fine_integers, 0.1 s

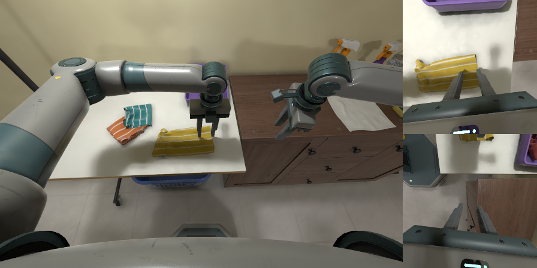R 477 -270 943, 15 0 -99, 98 -11 15, 43. L 515 -20 871, 0 6 -100, 9 -99 -6, 41. Base. Head 0 56. Camera 127 -2 1444, 56 0 -83, 0 -100 0
47748,-27040,94345,22683,20217,1662,4265,51529,-1955,87068,-30809,-1402,23,4102,0,0,0,4,9774

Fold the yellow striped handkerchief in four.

47669,-29666,94314,22056,20194,2259,3965,51515,-3062,84981,-30860,-1568,20,4102,-10,-13,-1,29,9746
